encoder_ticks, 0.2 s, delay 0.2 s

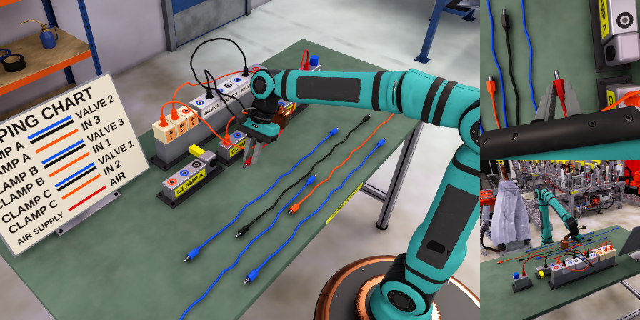R joints -8 -5 114 24 74 80, 567 156 79, -7 38 -92, 98 19 0, 17. Base. Camera -70 816 908, 53 -51 -67, -70 -72 0
1960,1986,3342,2317,2889,2957,17,0,0,2048

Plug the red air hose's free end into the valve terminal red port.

1893,1971,3207,2155,3030,2943,0,0,0,2048
